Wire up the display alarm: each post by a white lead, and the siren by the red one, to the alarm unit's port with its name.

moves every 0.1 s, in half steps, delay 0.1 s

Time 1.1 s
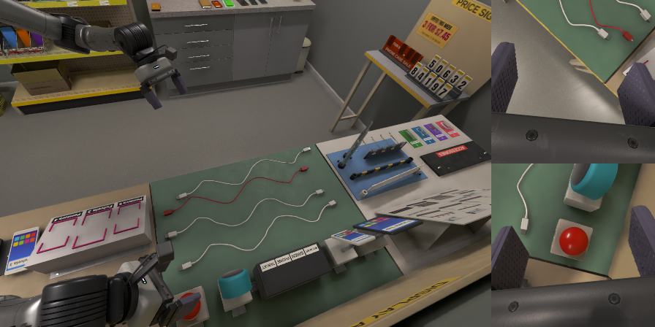C553 R478627269559575529567475430094e378630254 L453615393550577460441496420094e362601452

hold
R500496500 L500496500
R500484500e500484500 L500484500e500484500
R500466500e500466500 L500466500e500466500
R500454500e502456499 L502454499e500456500
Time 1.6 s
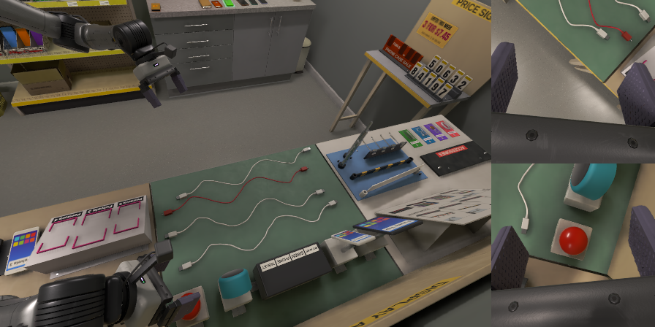C553 R478624269559575529567475430094e378629254 L453613393550577460441496420094e362600452

R500448500e506456499 L500448500e503454501
R500452500e504458500 L500452500e503456501
R500458500e502460499 L501458502e500458500
R500462500e500460500 L500460500e500460500
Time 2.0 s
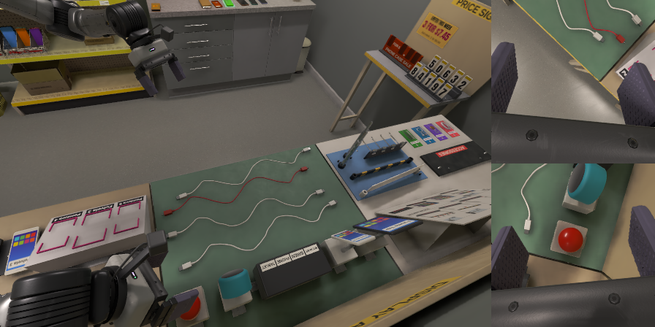C553 R478614269559575529567475430094e379620254 L453602393550577460441496420094e362590452

R500462500e500460500 L500460500e500460500
R500462500e500460500 L500462500e500460500
R500464500e498460501 L500466500e497462499
R500474500e493462503 L500476500e497466497
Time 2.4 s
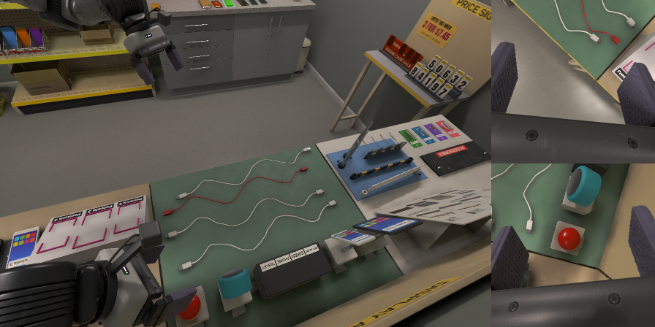C553 R478605269559575529567475430094e379611254 L453593393550577460441496420094e362581452

Re495478503 L500490500
hold
hold
hold
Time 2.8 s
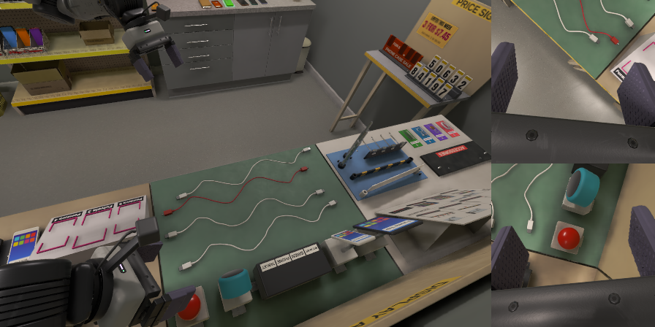C553 R478603269559575529567475430094e378606254 L453591393549577460441496420094e362577452

hold
R498500501497500499500 L498500501
R494502501495500498460 L494502505498500501460
R486506502490498498460 L484510514496502502460
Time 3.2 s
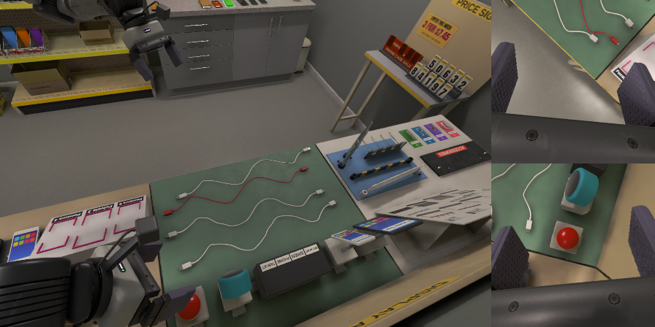C553 R478603269560575528567473430094e378606254 L453591393550577459441496420094e361577452

R479508503480498496460 L474518525496504502460
R473512504473498495500 L461524535492506502500
R468516506468496493460 L450528545490506502500
R463516506465496492460 L441532549488504503460
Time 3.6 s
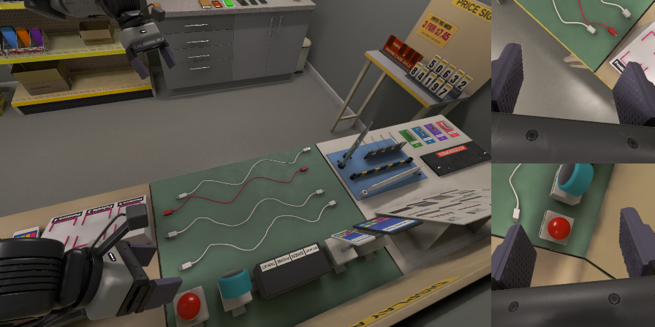C553 R473605270562577517566460437073e373606254 L446595399547575454438491422080e354576455

R463514506465496492463e454496495 L437530551487504501460
R465514505466496494500e454496495 L435528550487502501466
R465514505466496494500e453494499 L434526548488500503500
R463514506465496492500e453494504 L432524549486498504500
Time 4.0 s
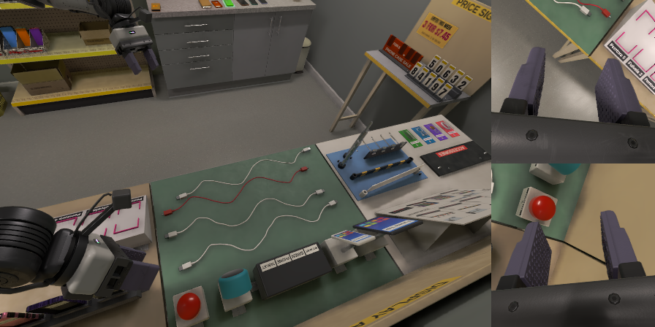C553 R465608271566575499565442452043e362605253 L432602410545572447437483424044e336571462

R463516506465498492500e452494505 L431522547486496502500
R465514505467498491500 L431520545486494502500
R465512505467496491500 L430518543485492505500
R466514507466496494500 L430518543483486506500
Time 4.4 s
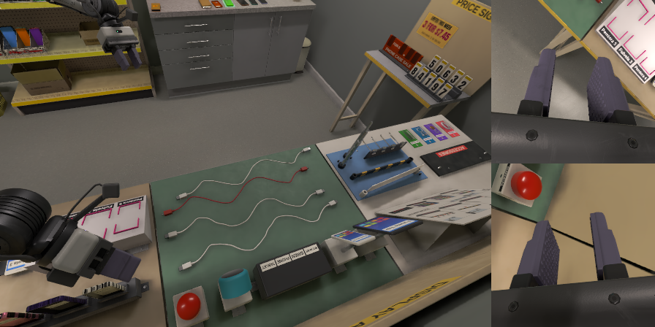C553 R457611272571568482562427471032e352604254 L417607421546566441440474424032e320562467

R466514507466496494500 L431518541480482505500
R465512505465496492500e455486507 L438518533482478504500
R462512504465498492500e457486507 L448520526483476506500
R465512505465498492500 L459520521485474505500
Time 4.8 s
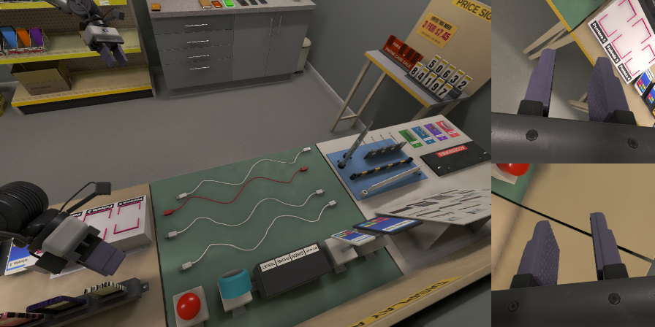C553 R448615274576555466557418495032e339601257 L401611429553559439455459421032e303549470

R467510509466496494500 L466520518486474504500
R470508507469494495500 L470518512488474503500
R476508505472494497500 L477518508488472503500
R486504502473492504500 L481518507488470503500
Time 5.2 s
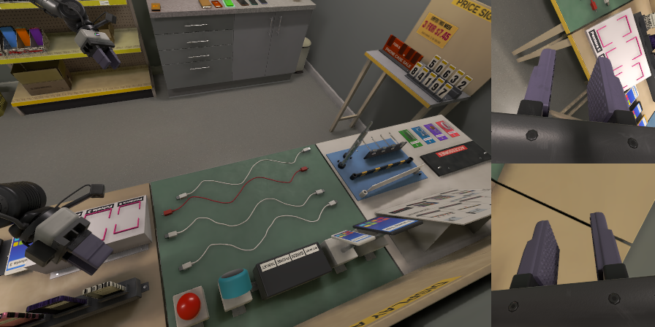C553 R442617275579544458554417515032e333598259 L395615432562556445470452418032e298547469

R494502501473490508500 L481518507490470502500
R497500499465484516500e513498472 L480518505492472502500
R500500500456478525500 L481518507494472501500
R502500499446472531500 L482518504495470503500
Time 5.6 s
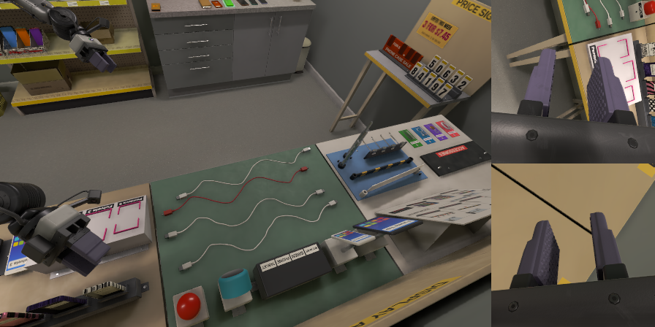C553 R440617276580540456558429540032e332597256 L391619434572553456490445417032e291548465

R500500500439468535500e530500455 L480516505495470503500
R500500500432466538500 L480516505496470502500
R502500499428464540500 L478516501496468502500
R501500502427462542500e542494452 L481514502498468501500
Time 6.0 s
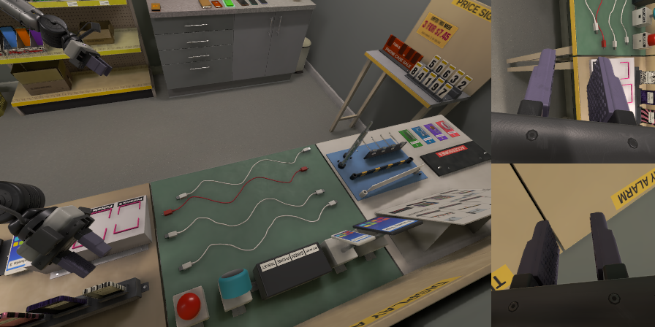C553 R440617276580541455557475578032e339597246 L386622435580553472510442419032e285550461

R500500500425462543500 L478514501499470503500
R501500497424462541500 L477514497499470503500
R500500500426462541500 L475512498501470502500
R500500500427462542500e548494460 L476514496502470504500
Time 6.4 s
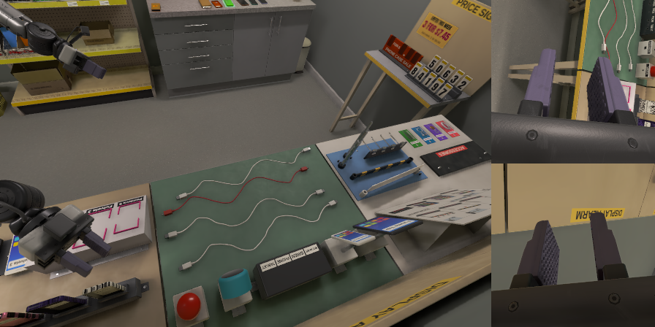C553 R440617276580540456529538588032e347596237 L382625435584554491529442424032e280551456

R500500500425462543500 L478512495503470505500
R502498499424462541500 L477510493503470505500
R500500500426462541500 L474510492501470506500
R500500500427462542500e550488470 L476510491503470507500
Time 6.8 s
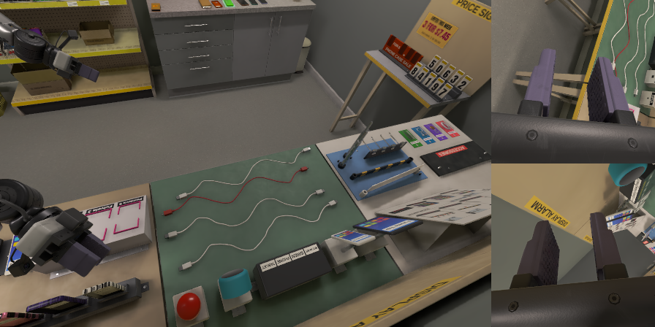C553 R440617276580540456483586548032e360594227 L375628433581558513550445434032e275555451

R501500502425462543500 L479508492504472509500
R502500499424462541500 L481506491505472511500
R500502500426462541500 L481506491505472511500
R500500500430464539500 L480506489504472514500
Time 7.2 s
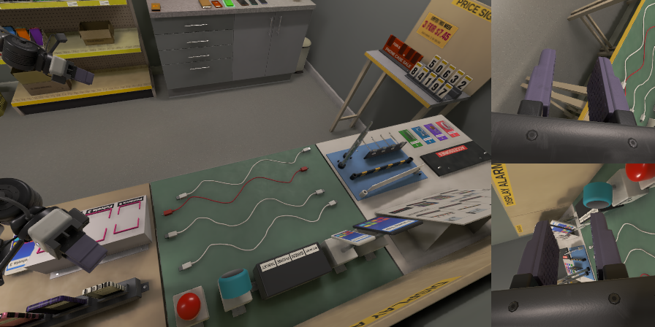C553 R440617276580541456453588495032e368592223 L371629432573562530566451443032e274558447

R502500499433466537500 L481506487504474514500
R500500500443472533500 L484504490505474515500
R500500500453476528500e534490489 L485504487504474518500
R498500501464480521500 L485502487504476518500
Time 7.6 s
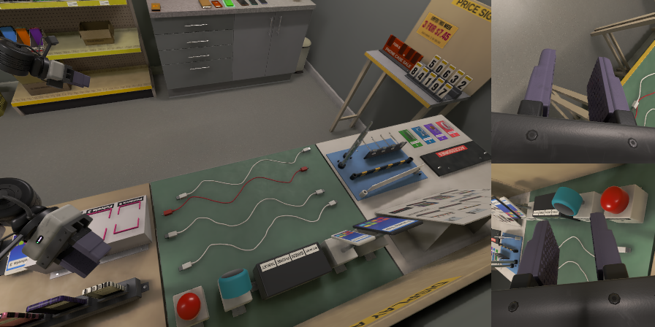C553 R440617276580541455440559446032e376589220 L367631429558568545581460457032e272565440

R495504498475486518500e501498497 L487502486502476519500
R486508498487492519500e477502502 L486502484501478522500
R475512498493496523500e475500498 L486500484501478522500
R467518495498496525500e481494493 L487500482501478522500
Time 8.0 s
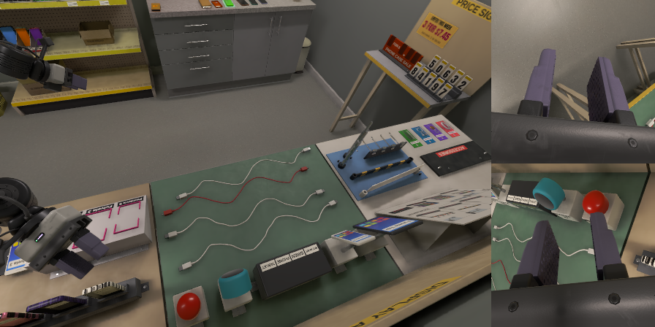C553 R438618275577546456438539432032e377589219 L364631426538575555592474471032e274574432

R462520493502498528500 L489500476499480522500
R458522491501498530500 L491498476497482523500
R457522493501498530500 L492496477497484523500
R457522493501498530500 L493496481498488519500
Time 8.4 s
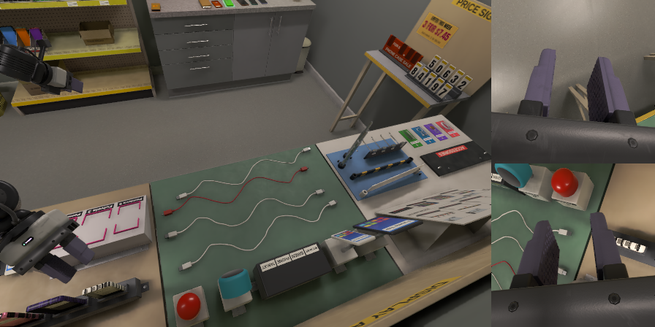C553 R428623274565563458432523430032e373587216 L362631420514580558599493487032e279585421

R457522493501498530500 L494498487498492514500
R455522494501498530500 L497498493498494510500
R457520493503500530500
R464518494501500526500 L499500498
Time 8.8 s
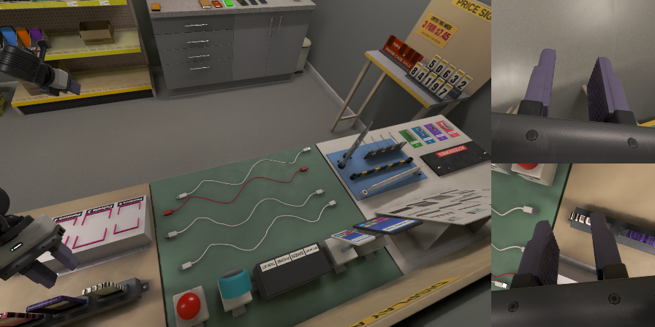C553 R420627272551575459430509429032e371585214 L361630418505582557600500491032e281588419

R470514496500500520500
R481508498501500513500
R491504500501500506500
hold
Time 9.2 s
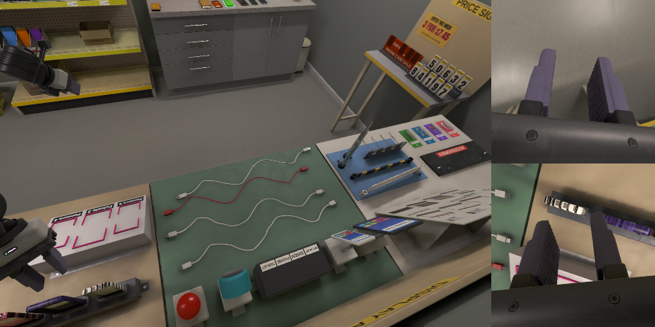C553 R414630271541582460429501429032e369584213 L361630418505582557600500491032e281588418

hold
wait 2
B502500497
B506500491
R502500499 B510500484
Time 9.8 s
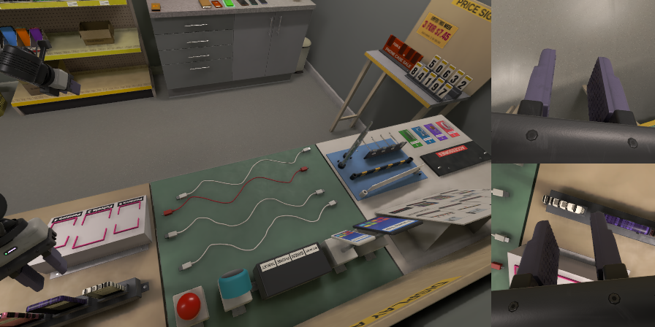C553 R414630271541582459429500430032e369584214 L361630418505582557600500491032e282588419

B514500477
B518500471
B523500465
B527501459
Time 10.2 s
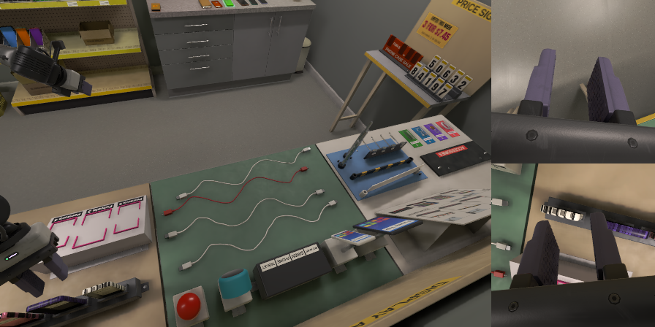C553 R416630269538582457424500434032e367584214 L372630419509582557599500484032e293588424

B532503453
B537505447
B541506442
B545508438
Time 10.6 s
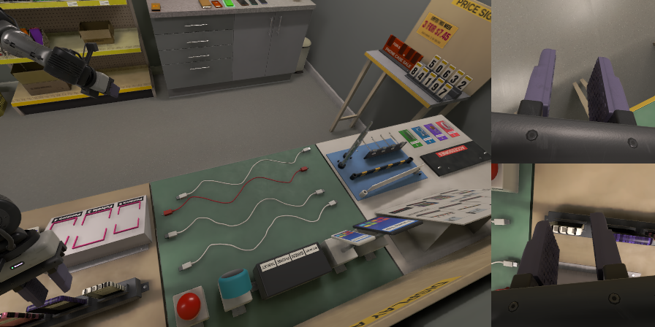C553 R419630264531582452416500446032e363584217 L398630419517582555596500471032e320588436

B549512434
B552516430
B555520426
B558524423
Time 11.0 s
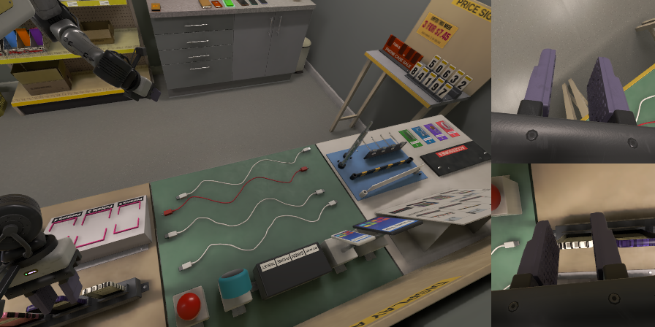C553 R425630261521582447407500464032e360584226 L434630417527582551588500452032e362588449

B560528421
B560533419
B559539418
B557543416
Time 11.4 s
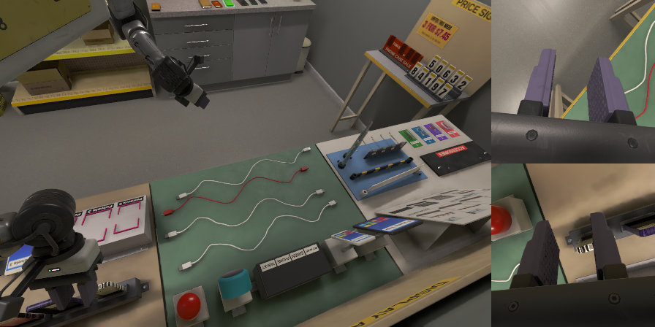C553 R432630262508582443401500487032e360584244 L478630411539582542574500433032e415588460

B555546416
B552549417
B548552417
B543554418
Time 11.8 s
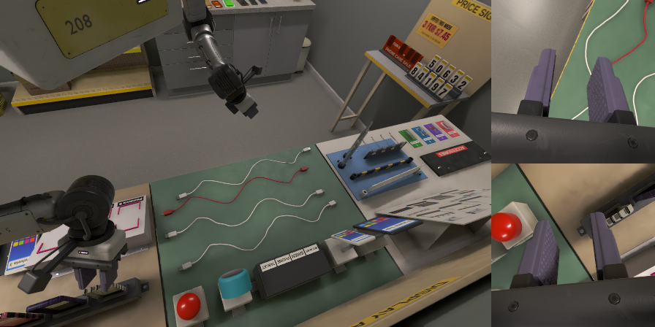C553 R438630270493582443401500513032e364584270 L521630402548582531554500416032e472588465

B538555420
B533554422
B528553425
B523551428
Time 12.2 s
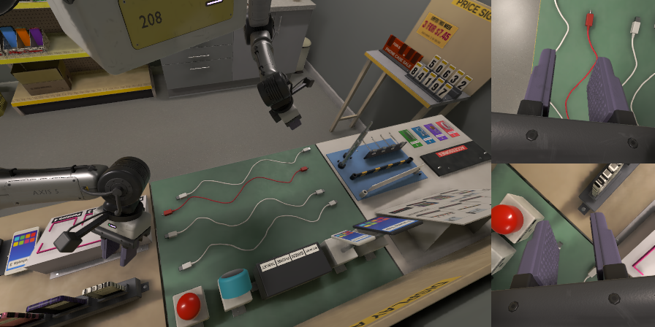C553 R444630283479582446407500537032e372584301 L557630391554582519532500405032e525588464

B519549432
B515545436
B512541440
B509537445
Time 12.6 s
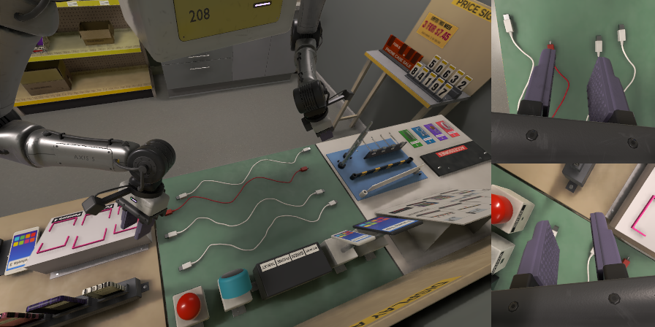C553 R448630298469582452417500555032e381584330 L581630380557582507511500401032e565588457

B505533451
B503529456
B503525462
B502520468
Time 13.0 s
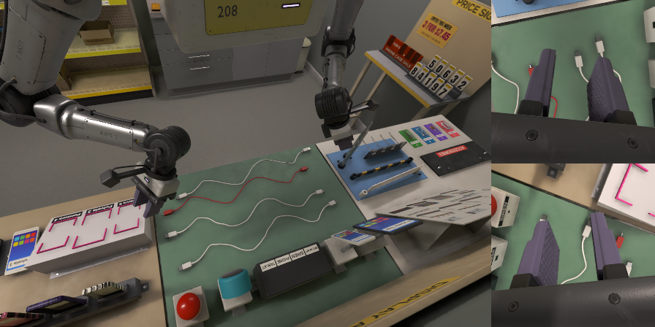C553 R450630310461582457426500567032e390584353 L594630371557582498496500400032e590588450

B500515474
B500511481
B500508488
B500504494
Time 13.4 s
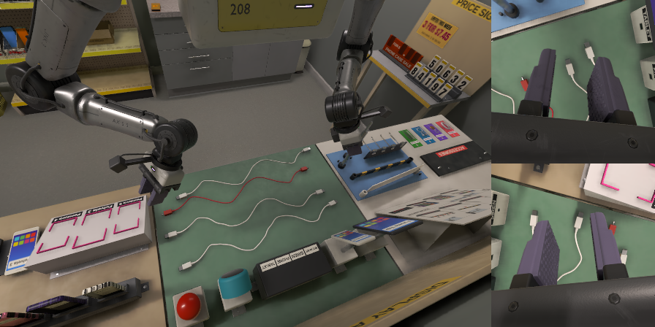C553 R451630317458582461432500573032e394584364 L599630366557582493488500401032e602588445

hold
L499500498
hold
hold
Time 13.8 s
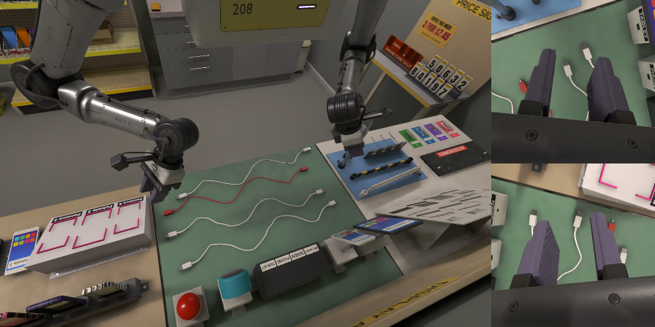C553 R451630318457582461433500574032e395584366 L600630365557582492487500401032e604588444

hold
hold
R501504497 L499506498500498500500
R506512493498502501500 L500514496499496498500
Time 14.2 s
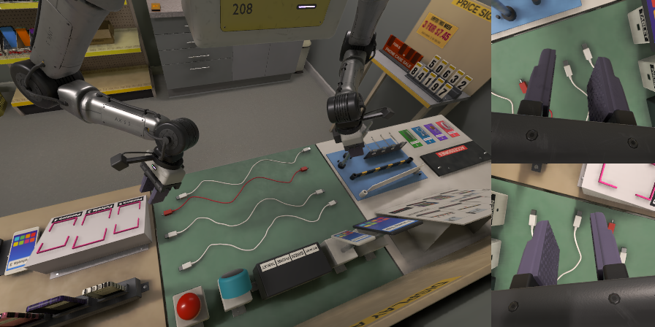C553 R451630318458582461433500574032e395584366 L600630365557582492487500401032e604588444

R512530483497506503500 L501534488500490496500
R521550473497508503500 L502556481500482496500
R526568461495510504500 L501578473499476494500
R531580457494512507500 L501592469500472491500
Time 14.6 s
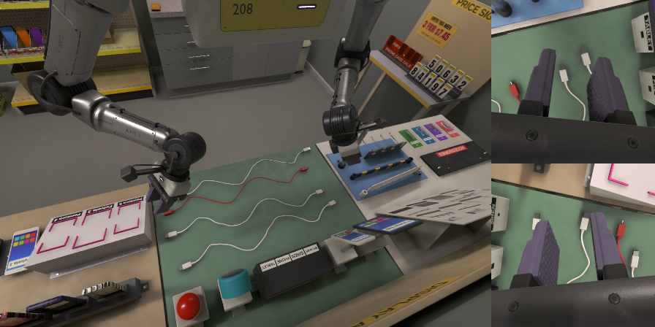C553 R454639313454580461436501577032e400589365 L600640362560580498497500400032e599592440

R535586455494514507500 L501596469500470491500
R534586454494514507500 L501596469500470491500
R534586454494514507500 L499598470500470491500
R534586454496514506500 L498596468501470493500
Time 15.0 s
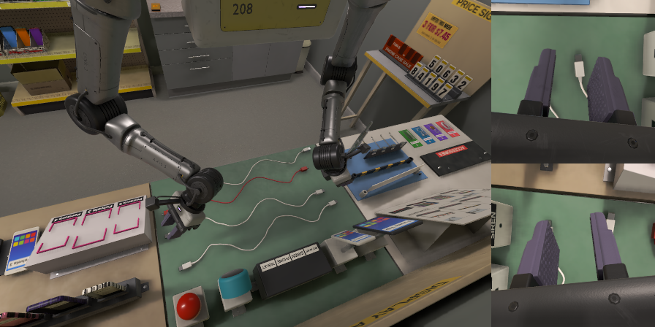C553 R461658303445575464445500583032e416599361 L601661355564575513520500402032e588601427

R535584455497514508500 L499588470501474493500
R534582458497514508500 L500576476502478495500
R528568465496510506500 L500552485503484497500
R519550474497508503500 L500528491502492499500
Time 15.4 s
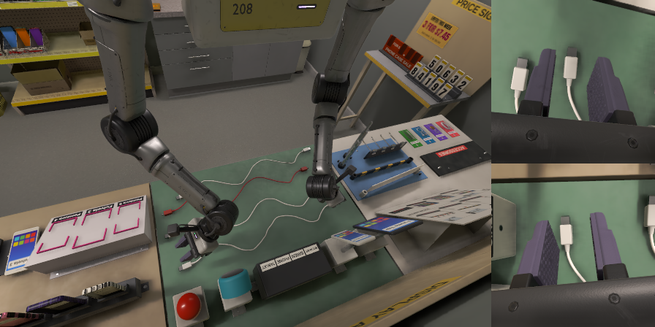C553 R469676294437571468454500589032e436606352 L601679349565572526538500407032e579607410

R509530487 L499512498500496500500
R506514493500502500500
L500500500
hold
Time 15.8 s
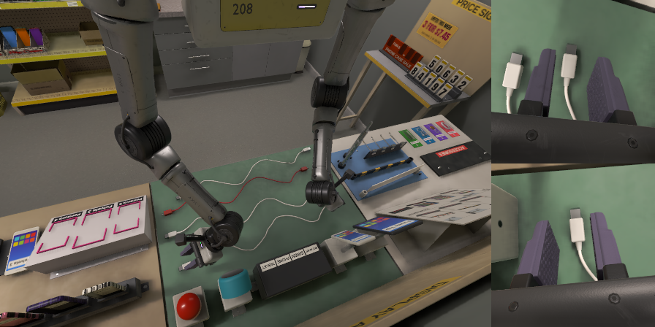C553 R471682291435569469457500590032e445607348 L601682348564571528541500409032e578608406

hold
hold
R498504501 L501502502
R497508499500502500500 L503508501
R495518498500504500500 L505518502
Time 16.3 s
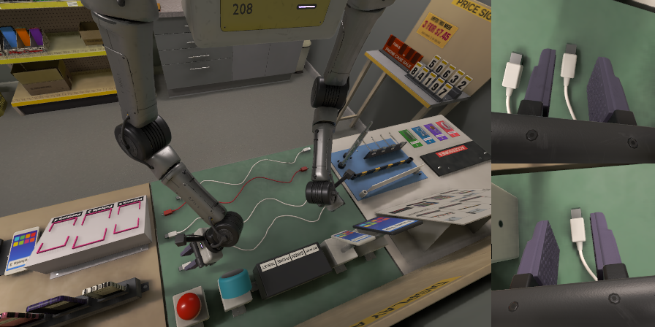C553 R471682291435570469457500590032e445607348 L601682348564571528540500409032e578608406

R494526496500506500500 L507528501
R497534497 L505536502
R497538499500502500468 L501538502500500500468
R498532501 L500530500
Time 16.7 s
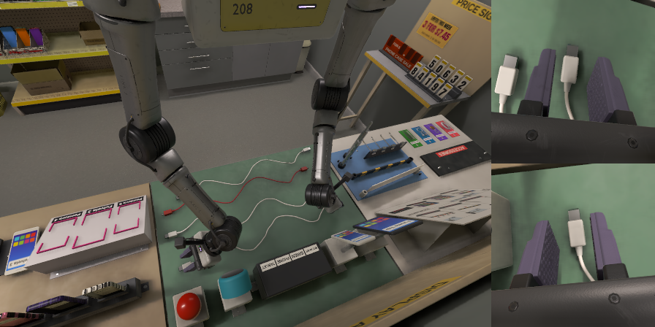C553 R470687290434569471460500592032e449608346 L602688348564571528541500409032e578608403

R500520500 L499520498
R500512500 L500512500
hold
hold
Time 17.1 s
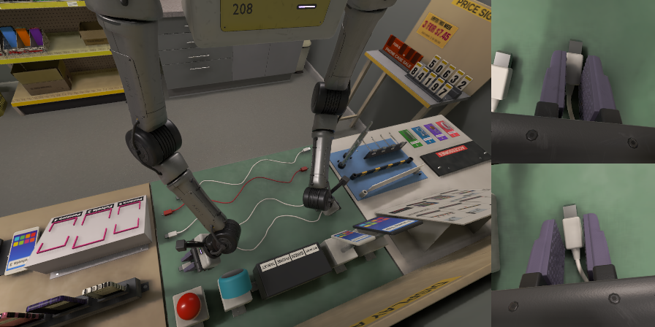C553 R469693290434569471460500592017e453608344 L602692348564571528540500409015e577609399

hold
hold
R500494500 L500496500
R500486500 L500488500
R503468501500498500500 L500468500500504500500
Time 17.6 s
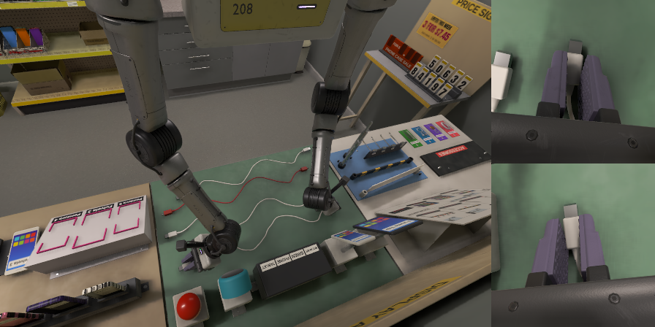C553 R469692290434569471460500592014e453608344 L602692348564571528540500409014e577609399

R510450502500492500500 L498448496500508500500
R526442508500482500500 L494440492500518500500
R542444509498472501500 L493442485500528500500
R553460511498466501500 L492460482502534499500
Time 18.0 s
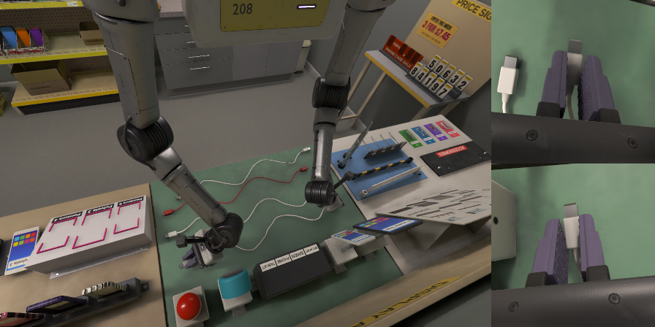C553 R472683291436570467454500589014e446607348 L601682347566572523534500406014e579608406

R558478511501462502500 L491478480501538497500
R559492513501460502500 L487490477499540498500
R559498513500462500500 L488498479500538500500
R561500514499462498500 L488500479500538500500
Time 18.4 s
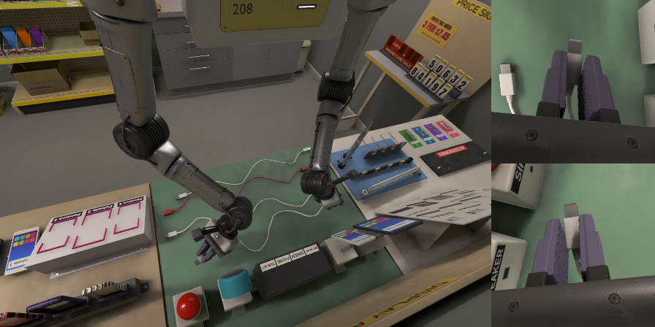C553 R484677293447569451431500573014e444607349 L599676343570571505507500400014e584606411

R560500512499460498500 L487500477500540500500
R559500514500460500500 L486500480500540500500
R559500514500462500500 L486500478499538503500
R561500514500462500500 L487500477499538503500
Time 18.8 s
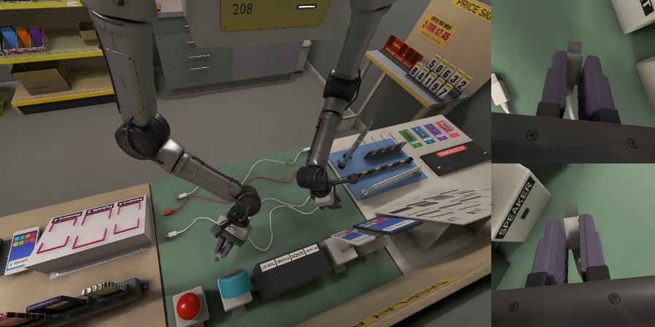C553 R497677296464569437413500549014e445608349 L596677338569571484477500403014e590605413

R561500514500460500500 L487500477500538500500
R560500516502462499500 L485500481500538500500
R559500514502462499500 L485500481500540500500
R562500515500460500500 L485500481500540500500
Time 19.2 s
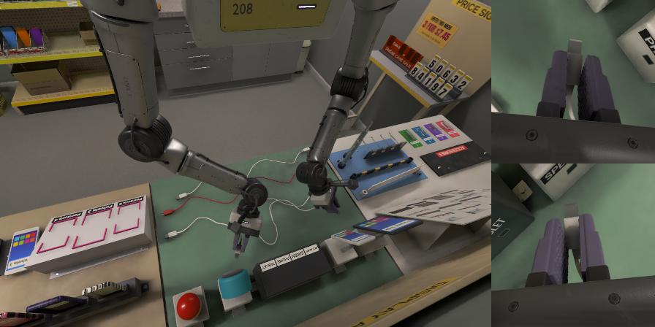C553 R511677300484569430403500522014e447608347 L593676334561571465450500413014e596603414

R562500515500460500500 L486500478500538500500
R561502518500462500500 L484500479500538500500
R560506516500462500500 L484500479500540500500
R558514515502464499500 L485502483500540500500
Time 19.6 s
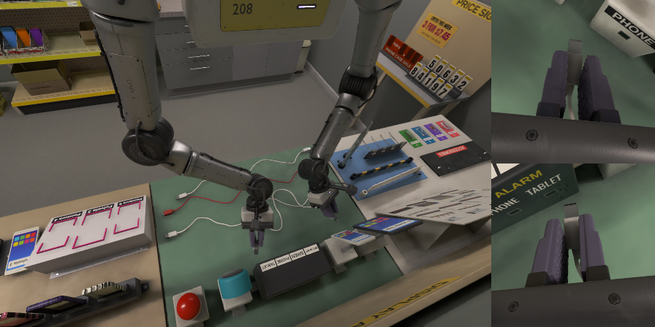C553 R524677303505569428400499493014e450607344 L589676329548571449427500432014e603601413

R553520509501468497500 L483504482499538503500
R539524499499478498500 L485512481501536502500
R524524491500486500500 L486520480500532500500
R514516487 L494524478500524500500
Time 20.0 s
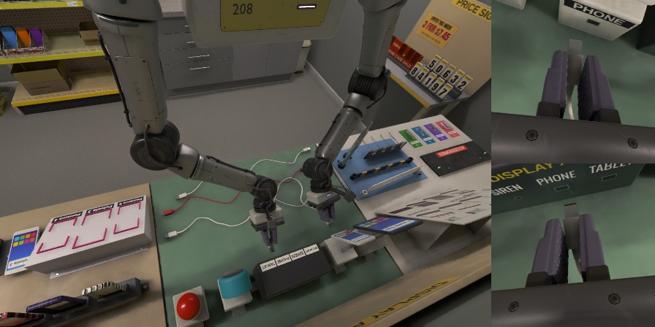C553 R536681305522569431405500470014e455607341 L586678325531571437410500456014e609599410

R505508487 L496524478500514500500
R503504492 L502518481500506500500
R500502496 L502512486
L503504492
